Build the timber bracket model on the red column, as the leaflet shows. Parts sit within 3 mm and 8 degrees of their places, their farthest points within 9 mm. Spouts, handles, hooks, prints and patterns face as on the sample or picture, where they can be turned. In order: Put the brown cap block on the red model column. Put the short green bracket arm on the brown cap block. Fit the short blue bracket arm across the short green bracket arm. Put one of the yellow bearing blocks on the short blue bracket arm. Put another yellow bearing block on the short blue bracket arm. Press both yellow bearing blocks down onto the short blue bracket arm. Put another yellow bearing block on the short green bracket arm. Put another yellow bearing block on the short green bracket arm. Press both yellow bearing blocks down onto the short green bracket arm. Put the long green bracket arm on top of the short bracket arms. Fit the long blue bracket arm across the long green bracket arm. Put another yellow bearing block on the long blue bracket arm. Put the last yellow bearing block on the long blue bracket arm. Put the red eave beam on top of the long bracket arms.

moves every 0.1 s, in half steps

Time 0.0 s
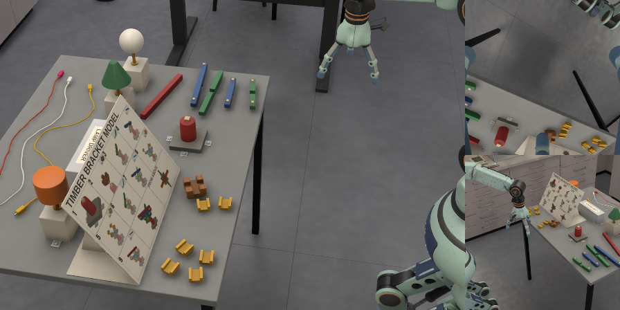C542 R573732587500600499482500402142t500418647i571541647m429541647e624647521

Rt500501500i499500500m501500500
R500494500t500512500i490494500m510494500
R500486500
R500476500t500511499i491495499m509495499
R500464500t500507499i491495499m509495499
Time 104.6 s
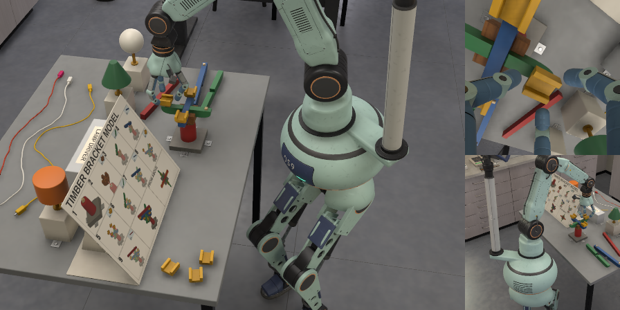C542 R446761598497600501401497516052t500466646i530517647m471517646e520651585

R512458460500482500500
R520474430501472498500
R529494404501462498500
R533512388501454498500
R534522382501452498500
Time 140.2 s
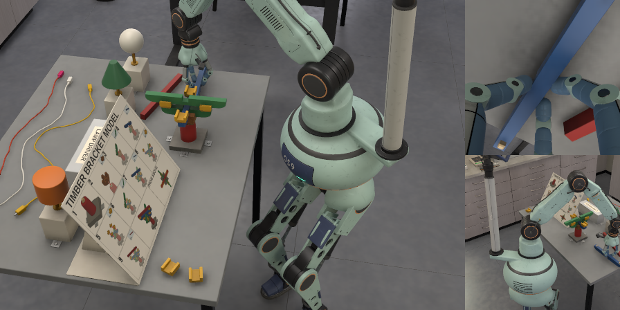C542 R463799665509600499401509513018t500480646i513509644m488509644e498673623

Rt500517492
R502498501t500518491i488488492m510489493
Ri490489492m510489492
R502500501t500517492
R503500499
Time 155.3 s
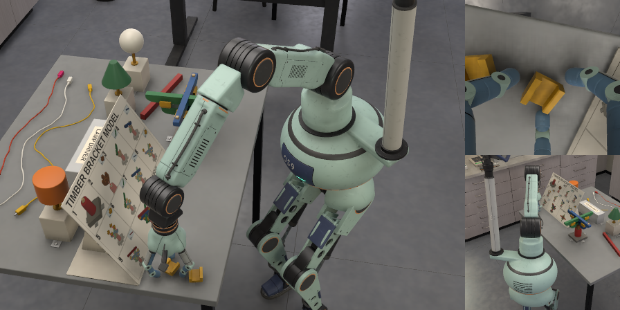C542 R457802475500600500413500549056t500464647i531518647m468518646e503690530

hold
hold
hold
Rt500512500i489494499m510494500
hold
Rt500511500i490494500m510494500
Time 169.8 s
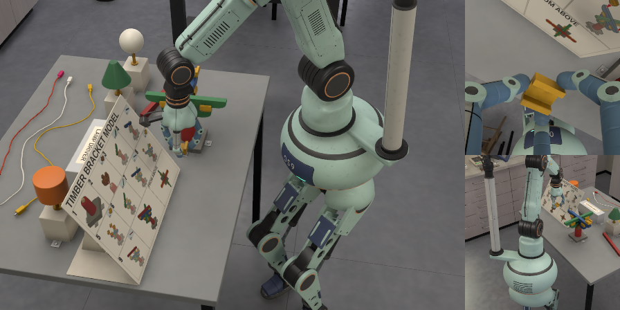C542 R460761544500600501511499599034t500476645i523512646m478512646e527650573

R482454612502508501500t500503499i491498497m509497497
R483460603502506501500
R485474583503506499500
R487486564
R492500540
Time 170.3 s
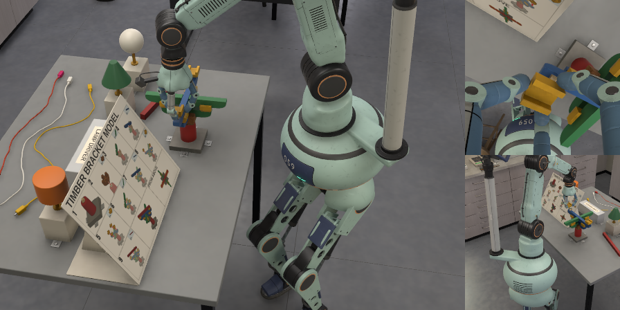C542 R456752569500600501517499599034t500476645i523513646m478512646e532648579

R497512518502502501500
R498514504
R499508497502500501500
hold
R500500500
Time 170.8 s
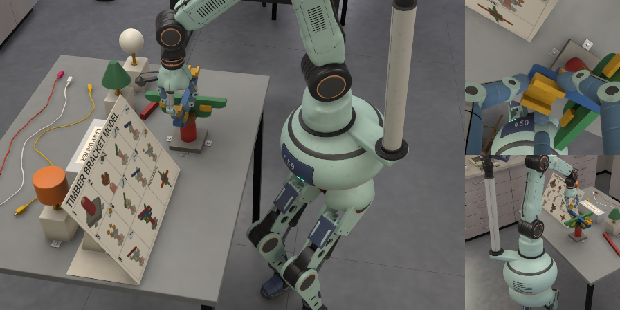C542 R456754571500600502517498598034t500476645i523513646m478512646e531648579

hold
R500502500
R500506500503498499500
R503510499
R503510499
R500506500
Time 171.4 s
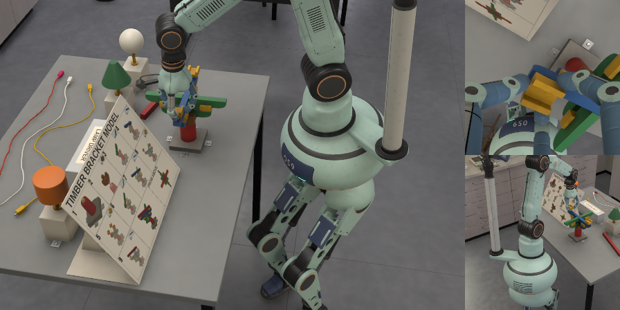C542 R456756571500600503516497599034t500476645i523513646m478512646e530648579

hold
hold
hold
R500504500
R500506500
R500506500
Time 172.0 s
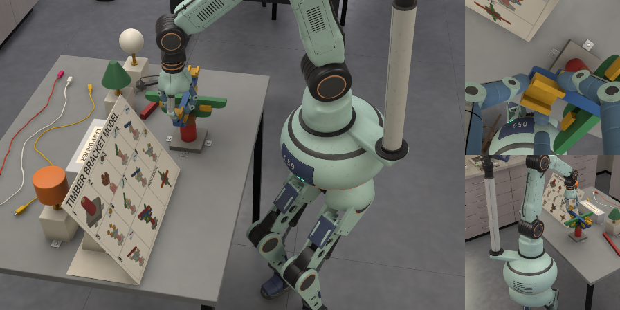C542 R456757571500600503516497599034t500476645i523513646m478512646e530648579

hold
R500502500
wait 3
Rt500501500i496499499m505499499
Rt500500499i499500500m501500500
Rt500498500i502501500m498501500
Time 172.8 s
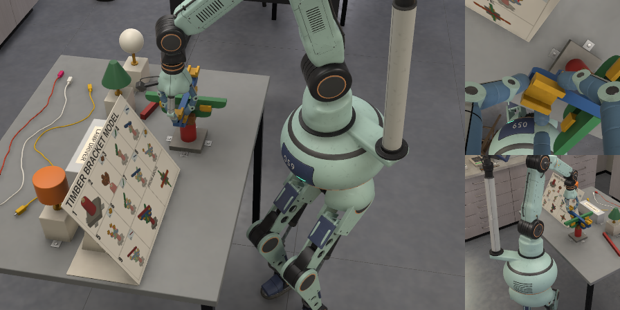C542 R456757571500600503516497599036t500476645i524513646m477512647e529648579

Rt500496500i503502500m496502500
Rt500492501i506504500m494504500
hold
Rt500495501i503502500
hold
Rt500498500
Rt500499500m500501500
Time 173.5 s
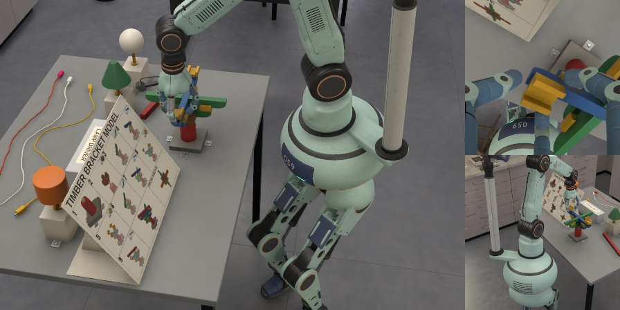C542 R456758571500600503516497599051t500467646i529517646m471516647e529648579

hold
hold
R500488500
R499472502
R498456506500502500500
R495450513499506502500
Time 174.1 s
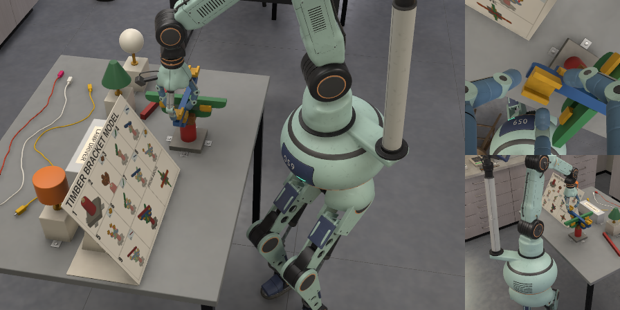C542 R456752571500600503517497599051t500466647i529517646m471517647e532648579

R482460538497520503500t500504499i495498499m505497499
R469476565496536505500t500503500i498499500m502499500
R457500588494550504500t500503499i496498499m504497499
R448518604491560505500t500499500i501500500m499500500
R449530613491562505500t500500501i500500501m500500501
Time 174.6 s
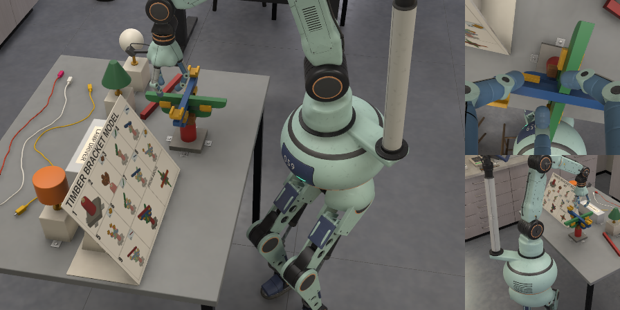C542 R447748590497600498551504586045t500469646i526515646m474515646e527649583

R455534615491564505500t500500501m499501501
R462538618490566504500
R471540622488566504500
R483542625488566504500
R495540623488564502500
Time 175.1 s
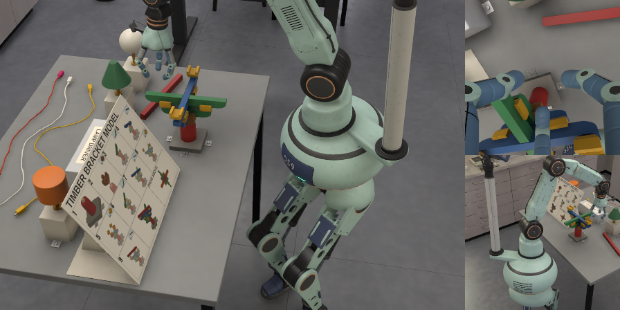C542 R437758622490599491591513540046t500469647i527516647m473516647e513655595

R508540622487564499500
R519540622486564498500
R525544618486562498500
R527552613487558499500
R524564601487550499500
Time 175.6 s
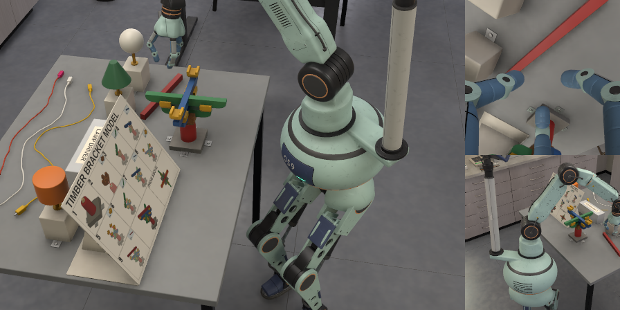C542 R442770655485598484597512481046t500469647i527516647m473516647e506663615

R519574579490540498500
R512574555494528498500
R508564529496516498500
R504548512
R500530504500502500500
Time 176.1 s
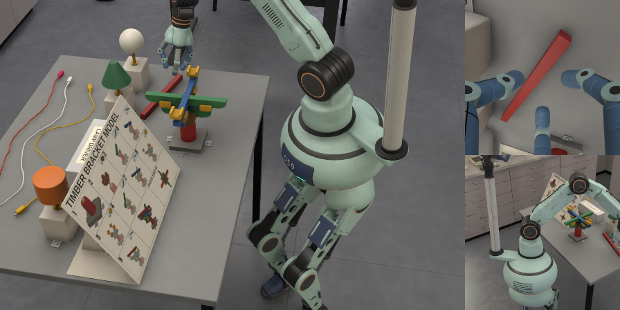C542 R445788668482597481590508458046t500469647i527516647m473516647e501673628

R500516500
hold
hold
R500498500
R498500499
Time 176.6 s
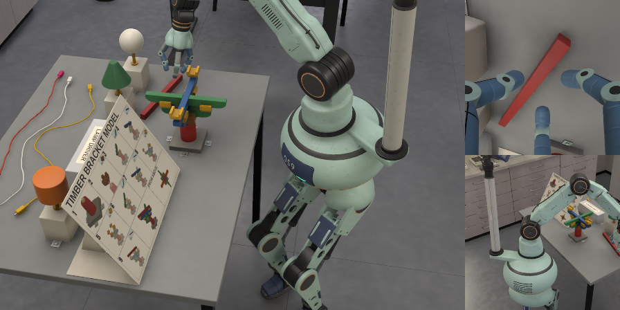C542 R445790668482597482590509458046t500469647i527516647m473516647e500674628

R497504492
R494510482
R489522469502502501500
R486532466
R491538475
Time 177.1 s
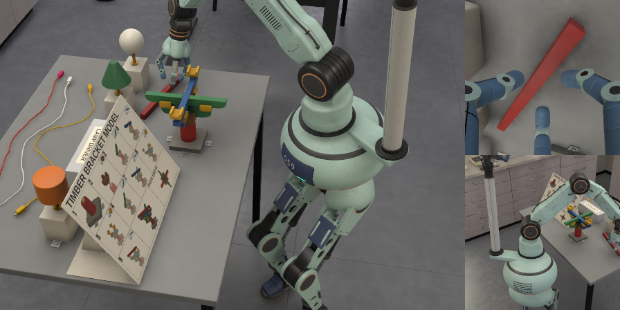C542 R442795661482597483590509457046t500469647i527516647m473516647e498675626

R496536490
R499530497
R501522498
hold
hold
R498502499
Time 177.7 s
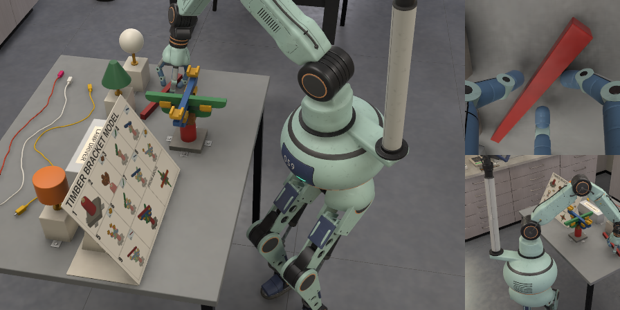C542 R442801661482597483590509457045t500469647i526515646m473516647e496678627

Ri501501500
hold
R500500500
R500498500
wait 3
Rt500512500i490494500m511494500
R499500502
R497500501t500513500i490494500m511493500
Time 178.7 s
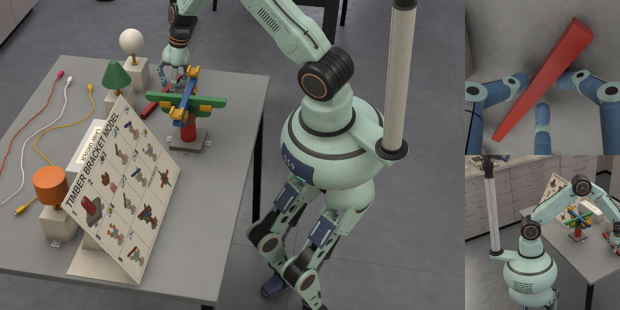C542 R442801661482597483590509457031t500478647i521512647m480512647e496678627

R497500501t500506500i495497500
Rt500500499i495497499m501499499
R497500501t500502499i496497499m503498499
Rt500511495i491493495m511493494
R497500501t500519492i484490491m519488490
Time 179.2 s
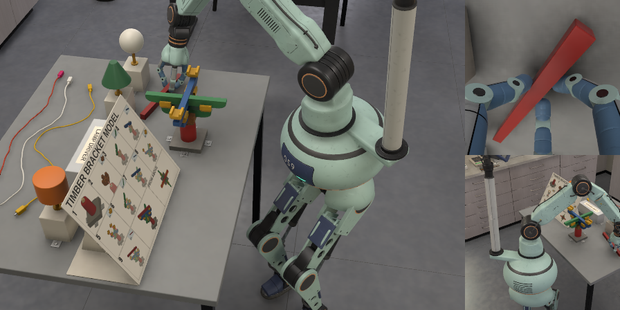C542 R441800661482597482590509457022t500480647i516510647m485510647e495678627

Rt500523489i479486486m523485485
Rt500522489i483486488m517485488
Ri490486492m511484490
Rt500521490i488487490m513486489
R500498500
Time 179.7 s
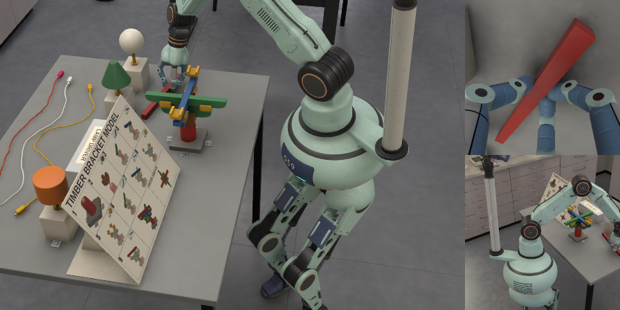C542 R441800661482597482590509457012t500482647i507510643m494510644e495678627

R500488500
R500472500
R500446500t500520490i489488491m512486490
R501420498
R504400491t500519491i490488492m511487491
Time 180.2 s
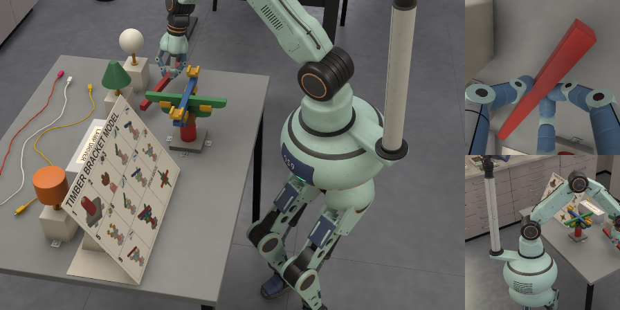C542 R441787661482597483590509457012t500482647i507510643m494510644e499672624

R509384482498498499500
R516384467498494499500
R521390450498492499500t500518491
R528402432501490498500i491489493m510487491
R534412417501488498500
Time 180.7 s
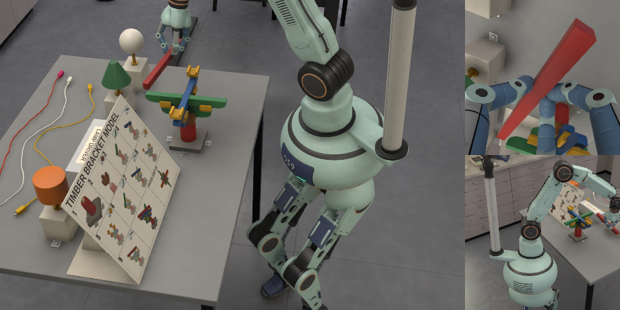C542 R447757648483597482592509463012t500482647i507510643m494510644e513657609

R539430406498488499500
R541440400498486499500
R543448396498484499500
R543454395498486499500
R540468402498486499500
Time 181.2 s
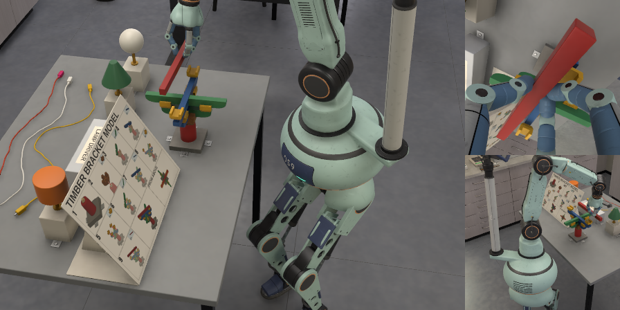C542 R459742621485597480596510475012t500482647i507510643m494510644e532647590

R537484416498488499500
R527506435496490498500
R517526459
R506532481498496499500
R503526493
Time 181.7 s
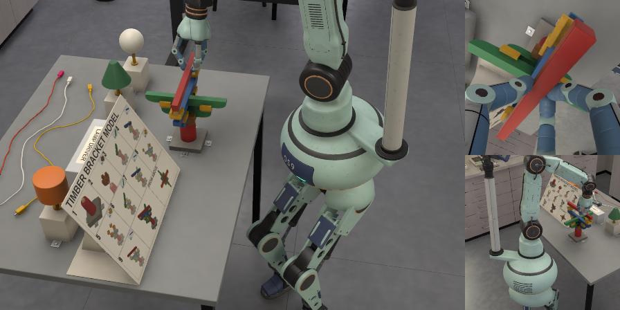C542 R464746608487597478598509481012t500482647i507510643m494510644e540645584

R501512498500500500500
R500504500
hold
hold
R499502502497500501500
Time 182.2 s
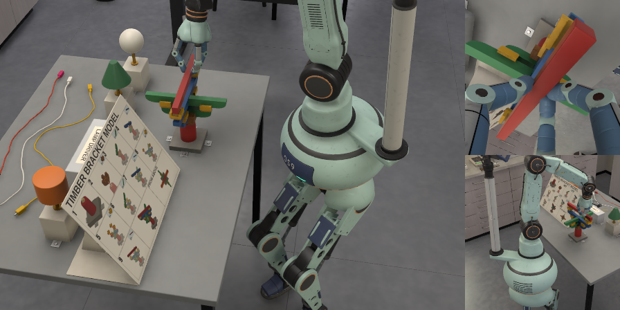C542 R464747608487597478598509481012t500482647i507510643m494510644e539645584

R500506500495502502500
R500510500
R498508499497500501500
R498504499497500501500
R500502500
